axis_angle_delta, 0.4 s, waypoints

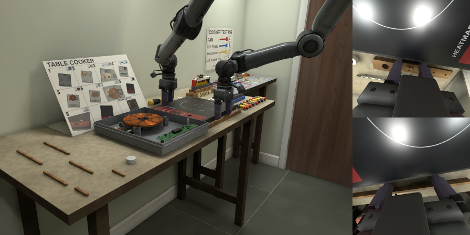R 323 106 817, -1 -2 -100, 60 -80 1, 94. L 578 296 824, 3 2 -100, -60 80 0, 40. Base. Camera -790 694 1195, 91 -30 -30, -31 -95 2

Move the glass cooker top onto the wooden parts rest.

right position: 0.9 0.9 0.0; rotation: 0.72 -0.67 -0.15 1.2
left position: -1.1 -0.8 -0.4; rotation: -0.53 0.84 -0.16 1.8; gripper: 4.0
base: 0.0 0.0 0.0
